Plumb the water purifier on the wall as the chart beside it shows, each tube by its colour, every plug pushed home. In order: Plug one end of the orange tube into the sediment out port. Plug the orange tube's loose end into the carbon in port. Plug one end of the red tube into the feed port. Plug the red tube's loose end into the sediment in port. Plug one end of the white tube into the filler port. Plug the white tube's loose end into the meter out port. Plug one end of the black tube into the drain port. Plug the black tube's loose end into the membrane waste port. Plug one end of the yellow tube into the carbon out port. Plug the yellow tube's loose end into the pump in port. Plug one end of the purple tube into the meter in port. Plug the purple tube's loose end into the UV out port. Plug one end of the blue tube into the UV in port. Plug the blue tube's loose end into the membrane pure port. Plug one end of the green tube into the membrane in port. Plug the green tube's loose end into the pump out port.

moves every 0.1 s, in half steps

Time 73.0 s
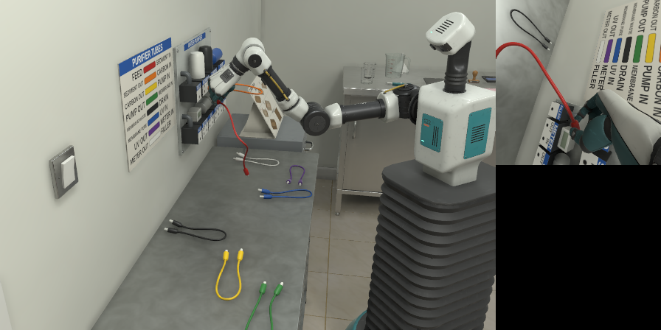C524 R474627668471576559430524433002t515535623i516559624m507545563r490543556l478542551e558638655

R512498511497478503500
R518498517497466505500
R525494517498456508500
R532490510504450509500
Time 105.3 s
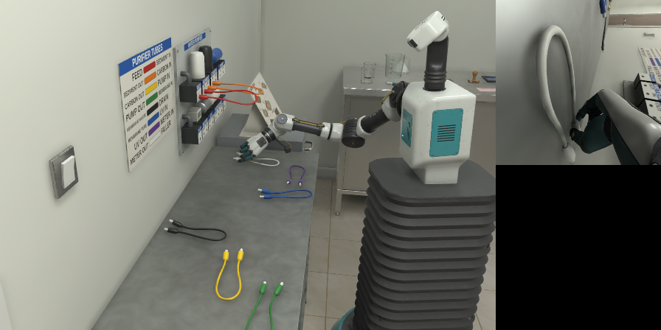C524 R493713743424561522472500404002t515534623i517558624m506545563r490542557l478541551e610679732

Rt506534483i506468482r500501499
hold
hold
R500468500
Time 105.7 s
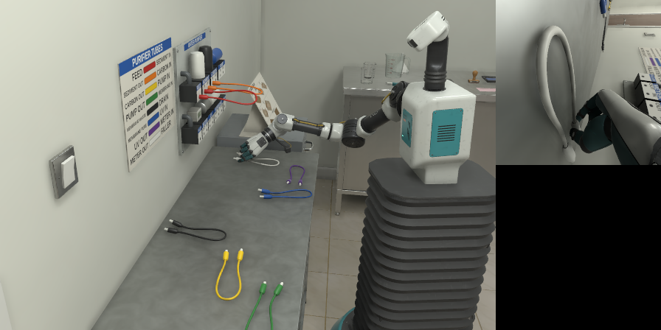C524 R493713743424561522472500404002t515534623i516558624m506545563r490542556l478541551e610679732

R502438500
R508406500498502500500
R518398492495504495500
R535422474491506485500
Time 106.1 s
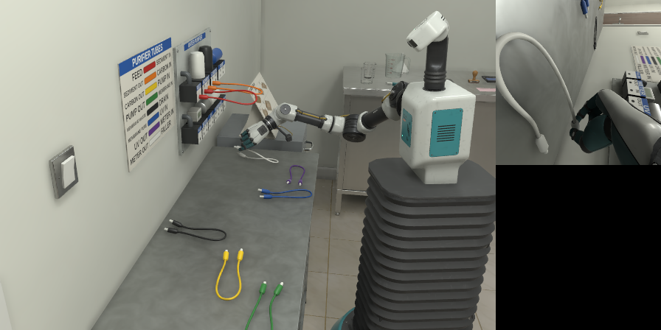C524 R494697743425562523471499404002t515534623i516558624m506545563r490542556l478541551e612674737

R546454448488506481500
R524464415489500493500
R486452391494490509500
R459438384497484522500
